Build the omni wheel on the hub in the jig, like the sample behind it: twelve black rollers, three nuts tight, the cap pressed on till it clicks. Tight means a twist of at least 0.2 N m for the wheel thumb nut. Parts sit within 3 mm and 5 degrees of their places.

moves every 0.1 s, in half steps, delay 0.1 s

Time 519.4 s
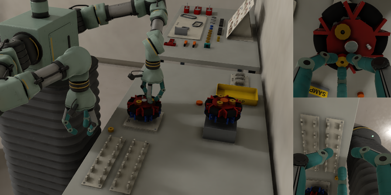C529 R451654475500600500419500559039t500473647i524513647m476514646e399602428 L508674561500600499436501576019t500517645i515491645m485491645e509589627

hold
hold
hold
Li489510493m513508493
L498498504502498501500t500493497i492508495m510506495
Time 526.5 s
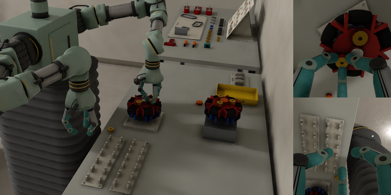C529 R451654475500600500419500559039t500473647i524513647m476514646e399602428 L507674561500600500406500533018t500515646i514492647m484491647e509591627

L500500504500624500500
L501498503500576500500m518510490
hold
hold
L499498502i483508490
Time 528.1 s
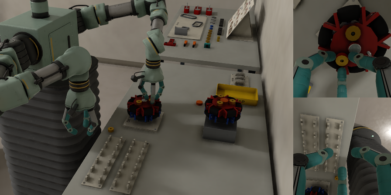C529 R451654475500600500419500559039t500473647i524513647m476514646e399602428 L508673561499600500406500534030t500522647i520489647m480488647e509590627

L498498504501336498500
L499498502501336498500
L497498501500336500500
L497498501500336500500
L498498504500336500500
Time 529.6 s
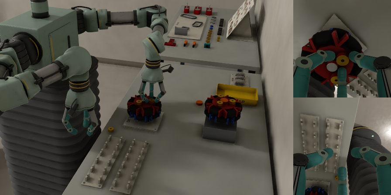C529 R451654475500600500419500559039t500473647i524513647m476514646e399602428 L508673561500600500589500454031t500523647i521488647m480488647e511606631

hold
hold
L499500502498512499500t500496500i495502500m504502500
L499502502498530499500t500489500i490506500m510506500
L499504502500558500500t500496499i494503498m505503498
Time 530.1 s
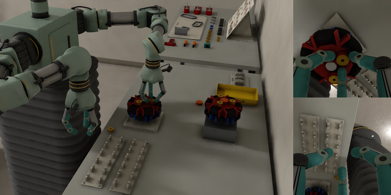C529 R451654475500600500419500559039t500473647i524513647m476514646e399602428 L508674561500600500590500457029t500522647i520489647m480488647e511606631

L499504502500586500500t500493496i490506494m510506494
L497504501500614500500t500489493i486509490m514508491
L499502502500636500500t500488494
L499500502500650500500m514506493
L499500502500656500500i487510492
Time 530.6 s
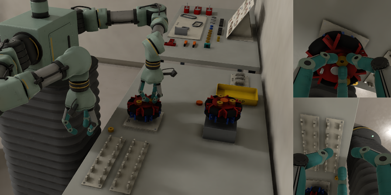C529 R451654475500600500419500559039t500473647i524513647m476514646e399602428 L508674561500600500556500417018t500517645i514491646m485493645e511603630

L499500502500658500500
L499500502500660500500
L499500502500660500500
L499500502499660502500
L499500502499660502500
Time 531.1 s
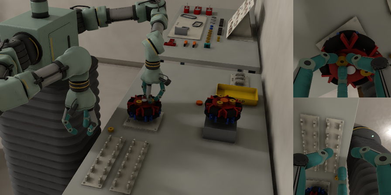C529 R451654475500600500419500559039t500473647i524513647m476514646e399602428 L508674561500600501459501409018t500517645i514491645m485492645e510597628

L499500502499660502500
L497500501498660499500
L497500501498660499500t500490496i488511493m514505493
L497500503498660499500
L497500501500662500500
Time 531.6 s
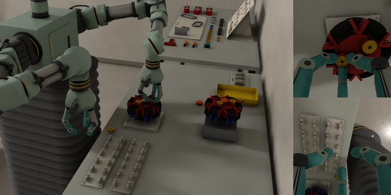C529 R451654475500600500419500559039t500473647i524513647m476514646e399602428 L508674561500600500401500488018t500517645i514491645m485493645e509592627

L497500501500662500500
L497500501500654500500i489512492m516503493
L497500503500616500500i491514493
Lt500490495i493515493m518500492
L498502504t500491495i495515494m517499493
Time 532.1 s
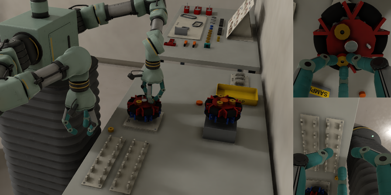C529 R451654475500600500419500559039t500473647i524513647m476514646e399602428 L508674560500600500436500577017t500517645i511489645m484494645e508588626

Lt500495497i501510498m507497498
Lt500498499i495505497m506503497
Lt500497499i494505497m507504497
Li493505496m508504496
L498504506502498501500t500499500i497503498m504502498
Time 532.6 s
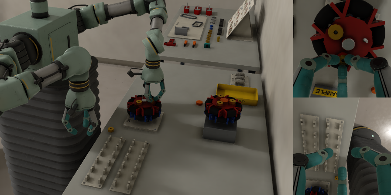C529 R451654475500600500419500559039t500473647i524513647m476514646e399602428 L508673560500600499447501585011t500514644i511492644m487494644e508587626

L498502506502494501500t500506502i505499501m497498501
L498500506502486501500t500510503i510496503m492495503
L498498506499476502500t500511503i511495503m491494503
L498498506499454502500t500512504i509495503m492494503
L498496504498430499500t500504501i504498501m497498501
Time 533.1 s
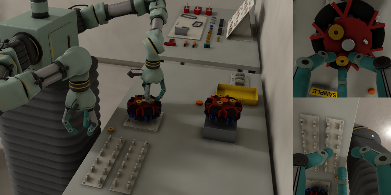C529 R451654475500600500419500559039t500473647i524513647m476514646e399602428 L508674561500600500441500581029t500523646i519489646m480489646e508587626

L497496503500394500500i501500500
L497496501500366500500t500499500
L497498501500346500500t500499500
L498500499500336500500
L499500502500332500500
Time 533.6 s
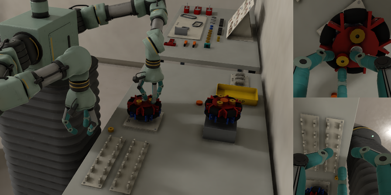C529 R451654475500600500419500559039t500473647i524513647m476514646e399602428 L508673561500600500402500521033t500525647i522488647m479488647e509589627

L499498502501330498500
L498498504500328500500
L498496504501328498500
L499496502498330499500
L497498501500330500500
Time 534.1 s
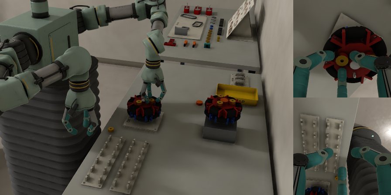C529 R451654475500600500419500559039t500473647i524513647m476514646e399602428 L508673561500600500437500423033t500525647i522488647m479488647e510594628

L497498501500330500500
L497498503500330500500
L498498504501330498500
L498498504501330498500
L498498504500330500500
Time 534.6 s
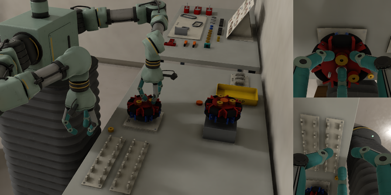C529 R451654475500600500419500559039t500473647i524513647m476514646e399602428 L508673561500600500540500408033t500525647i522488647m479488647e510600630

L499498502500330500500
L499498502500330500500
L499498502500338500500
L499498502500378500500
L499498502500426500500
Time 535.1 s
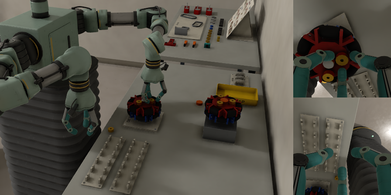C529 R451654475500600500419500559039t500473647i524513647m476514646e399602428 L508673561500600500600500492033t500525647i522488647m479488647e511607631

hold
hold
hold
hold
L497502503t500495500i496502500m504502500
L497506503m505503500
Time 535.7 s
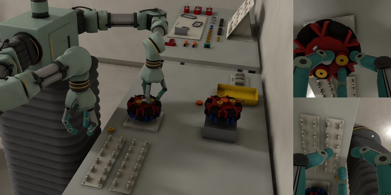C529 R451654475500600500419500559039t500473647i524513647m476514646e399602428 L508673561500600500599500514033t500525647i522488647m479488647e511610631

L497510503t500494500i496502500m505503500
L498510504500502500500t500494500i495502500m505503500
L498508504500504500500t500494500i496502500m505503500
L498504504500506500500t500500499i498501500m503502500
L497502503500510500500t500492496i490506495m511506494
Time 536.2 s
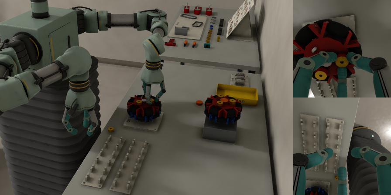C529 R451654475500600500419500559039t500473647i524513647m476514646e399602428 L508675561500600500599500514021t500518648i517490647m484491648e511610631

L497502503500516500500t500484491i481512488m520512487
L498500504500524500500t500477488i475516482m527515480
L498500504500532500500m526515482
L498498504500538500500i477516484
L498498504500542500500i479517484m526514482
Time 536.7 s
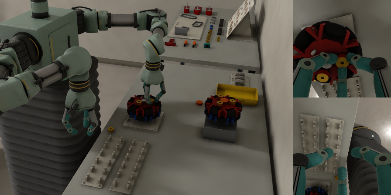C529 R451654475500600500419500559039t500473647i524513647m476514646e399602428 L508675561500600500600500503017t500517646i513490645m486492646e511610631

L498498504500544500500
L499498502500544500500i481519485m527512482
L497498501500536500500
L497498501500528500500t500479488i483520485m529510481
L497498501500522500500
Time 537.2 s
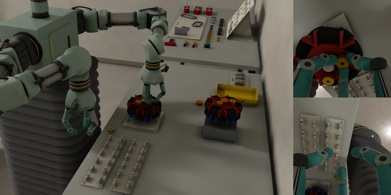C529 R451654475500600500419500559039t500473647i524513647m476514646e399602428 L508675561500600501597500477018t500517646i512488645m483495647e511608631

L497498501500518500500i483521485m530509481
L497498501500516500500
L497498501500516500500i484522485
L497498501500516500500
L497498501500516500500
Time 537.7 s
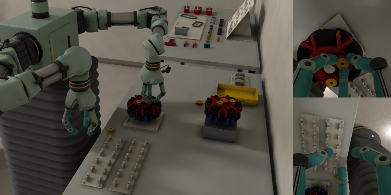C529 R451654475500600500419500559039t500473647i524513647m476514646e399602428 L508675561500600501594500466018t500517646i512489645m483494646e511607630

L495498502500516500500t499479489i482518486m531508481
L495498502500516500500
L495498502500516500500
L495498502499516502500
L497498501500496500500t499479489i482515487m532508481
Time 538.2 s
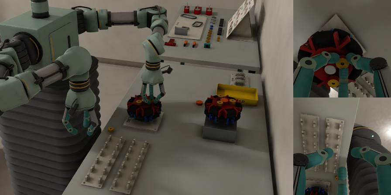C529 R451654475500600500419500559039t500473647i524513647m476514646e399602428 L508675561500600500590500457017t500516646i514494645m483494646e511606630

hold
hold
hold
L497498503500500500500
L497496503t499488494i489509493m518507491
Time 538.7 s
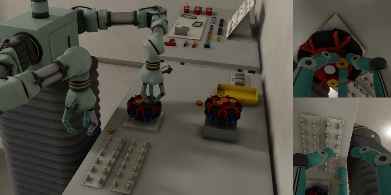C529 R451654475500600500419500559039t500473647i524513647m476514646e399602428 L508675561500600500591500459017t500516646i514494645m484493647e511607630

L497492503500498500500t500499500i499501500m502501500
L497488503500494500500t500501500i501499500m499499500
L497486503500484500500t500502500i502499500m499498500
L497486503499470502500t500503499i503499499m498498499
L497488503500446500500t500504499i505497500m496497499
L497494503500428500500t500504500i504497501m497497500
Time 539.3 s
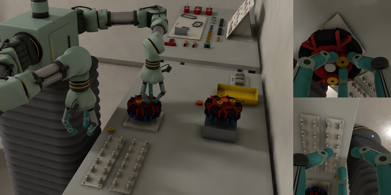C529 R451654475500600500419500559039t500473647i524513647m476514646e399602428 L508674561500600500593500465023t500520647i516492645m481492647e511606631

L498498504500416500500i503497501
L499498502498424499500m500498500
L499498502500446500500t500501500
hold
hold
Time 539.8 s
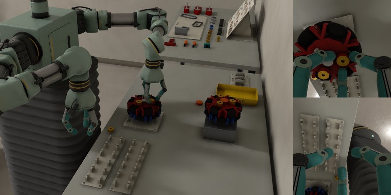C529 R451654475500600500419500559039t500473647i524513647m476514646e399602428 L508674561500600500600500509032t500524647i521489646m479488647e511609631

hold
hold
hold
L498502504t500495500i496501500m504502500
L498506504
L499510502498502499500t500495500i497502500m504502500
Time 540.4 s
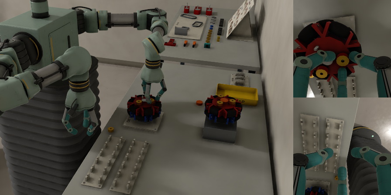C529 R451654475500600500419500559039t500473647i524513647m476514646e399602428 L508674561500600501599500515028t500522646i519489646m480489647e511610631

L499510502t500495500i497502500m505502500
L499508502500504500500t500501500i497502500m502501500
L498504504500506500500t500501500i497502501m500500499
L498502504500510500500t500498499i500499500m502501499
L498500504500516500500t500490496i491505495m512507494
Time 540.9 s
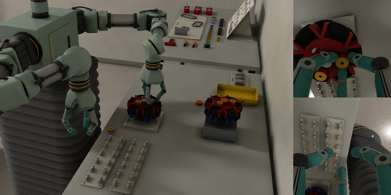C529 R451654475500600500419500559039t500473647i524513647m476514646e399602428 L508675561500600500599500513023t500520647i516491647m483490647e511611631

L498498504500524500500t500484493i483510489m520511490
L498498504500532500500t500484493i482511489m521511489
L498498504500538500500t500483492i481512488m523512487
L497498503500542500500t500485492i483512489m521510488
L497496503500544500500t500484491i483513488m524510486
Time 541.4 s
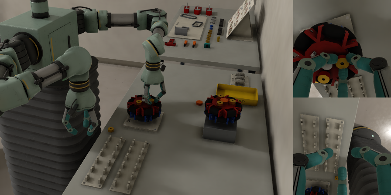C529 R451654475500600500419500559039t500473647i524513647m476514646e399602428 L508676561500600500600500495018t500517646i513490645m483493646e511610631

L497496501500544500500t500482490i481515486m527510484
L497496501500544500500t500480489i480517485m529511482
L497496501500544500500i481518485
L497496501500544500500i482519486m530510482
L497496501500544500500i484520486m531508482
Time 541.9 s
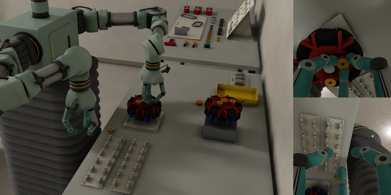C529 R451654475500600500419500559039t500473647i524513647m476514646e399602428 L508676561500600500595500468018t500517646i510488645m482495646e511608631

L497496501500538500500
L497496501500530500500i486523486m532506482
L497498501500494500500
Li487525486m533505482
hold
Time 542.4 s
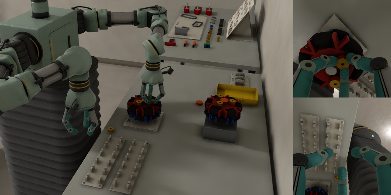C529 R451654475500600500419500559039t500473647i524513647m476514646e399602428 L508676561500600500589500454018t500517646i510488645m483495646e511606630

Lt499479489i487525486m532504482
hold
Lt500486494i489517491m521506489
Lt500497498i497504498m505502498
Lt500501500i501499500m498501500
L499498502t500502500i502499500m498500500
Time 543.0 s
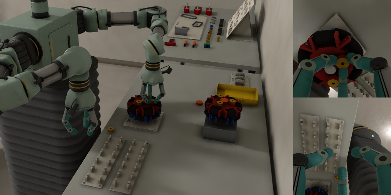C529 R451654475500600500419500559039t500473647i524513647m476514646e399602428 L508676561500600500591500459018t500518646i511488645m484493646e511607630

Lt500503500i503499500m497499500
Lt500505500i506498500m496497500
Lt500508500i511498501m494495500
Lt500505500i509499501m496495500
Lt500503500i506501501m498496500
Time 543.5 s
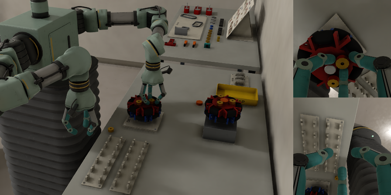C529 R451654475500600500419500559039t500473647i524513647m476514646e399602428 L508676561500600500591500458031t500524646i517485646m478491646e511607630

hold
hold
L498496504i501500500m500499500
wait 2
L498494504
L497490501
L494482500500496500500
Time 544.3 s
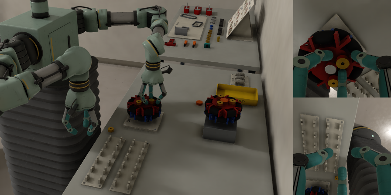C529 R451654475500600500419500559039t500473647i524513647m476514646e399602428 L508675561500600500591500458038t500527647i523486647m476487646e511607631

L481474494500488500500
L462468486500478500500
L435466473498462499500
L410472460500446500500
L382488446500428500500
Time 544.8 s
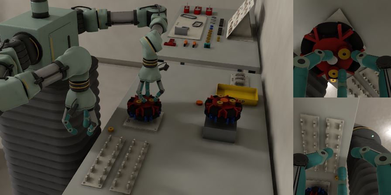C529 R451654475500600500419500559039t500473647i524513647m476514646e399602428 L504671559500600500594500466038t500527647i524486647m476487646e511605629

L363510438500416500500
L356540435500410500500
L361566439500414500500
L378590449498424499500
L399602457497438501500
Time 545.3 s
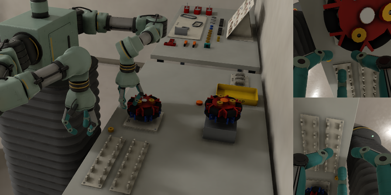C529 R451654475500600500419500559039t500473647i524513647m476514646e399602428 L480674548500600501599499516038t500527646i524486647m476487646e511613610

L424600470497452501500
L446588479497468501500
L468566489500480500500
L483544495
L492524499500496500500
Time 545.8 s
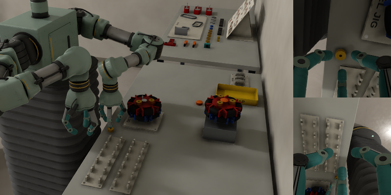C529 R451654475500600500419500559039t500473647i524513647m476514646e399602428 L466692541500600500589500546038t500527646i524486647m476487646e506631599

hold
hold
hold
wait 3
L501500503
L502504501
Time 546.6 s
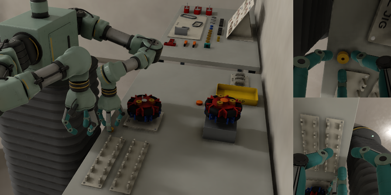C529 R451654475500600500419500559039t500473647i524513647m476514646e399602428 L465695541500600500588500547038t500527646i524486647m476487646e505634598

L502508501
L502512501
L500512500
L499514502
L499510502
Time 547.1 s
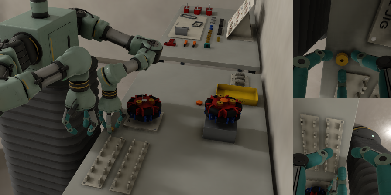C529 R451654475500600500419500559039t500473647i524513647m476514646e399602428 L466697541500600500588500547038t500527646i524486647m476487646e505635598

hold
hold
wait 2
Lt500494500i495503500m505503500
Lt500488500i490506500m510506500
Lt500488500i490506500m510506500
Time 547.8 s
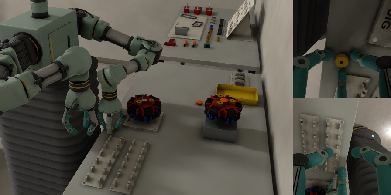C529 R451654475500600500419500559039t500473647i524513647m476514646e399602428 L466699541500600500588500547037t500526647i523486647m477487646e505636598

Lt500492500i492505500m508504500
Lt500497498i495503497m505503497
Lt500493496i490506494m510505494
Lt500489494i485509491m514508491
Lt500489494
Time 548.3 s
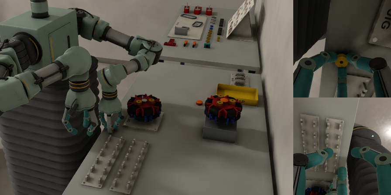C529 R451654475500600500419500559039t500473647i524513647m476514646e399602428 L466699541500600500588500547020t500517647i516491647m484491646e505636598

Li485508492
Li485508491
Li485509491
Lm514507492
hold
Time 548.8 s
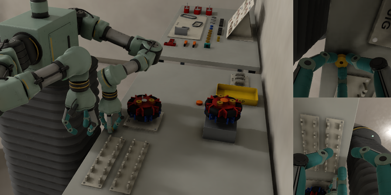C529 R451654475500600500419500559039t500473647i524513647m476514646e399602428 L466699541500600500588500547018t500516646i515491646m485492646e505636598

hold
L499488502t500489495
L498474504
L505446509498494499500
L513420514498486499500
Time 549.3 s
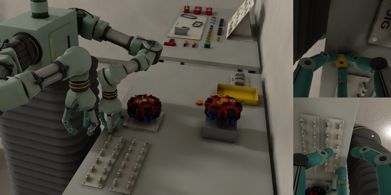C529 R451654475500600500419500559039t500473647i524513647m476514646e399602428 L466698541500600500588500547018t500516646i515491646m485492645e505635598

L534392532500470500500
L553376549500454500500
L576374571500434500500
L595386588500416500500
L611410603500400500500
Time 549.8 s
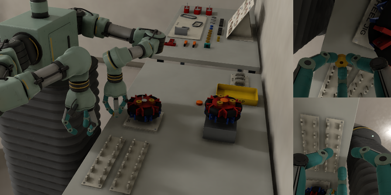C529 R451654475500600500419500559039t500473647i524513647m476514646e399602428 L473680546500600500577500564018t500516646i515491646m485492645e509624606

L621436610500394500500
L614464605500398500500
L600484592500412500500
L572498567502436501500
L545504543502458501500
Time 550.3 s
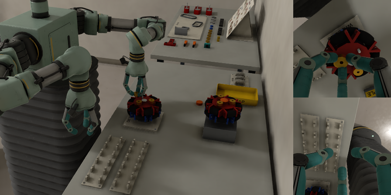C529 R451654475500600500419500559039t500473647i524513647m476514646e399602428 L494668565500600499524501597018t500516646i515491646m485492645e510619632

L523504523
L509502510501490498500
hold
hold
hold
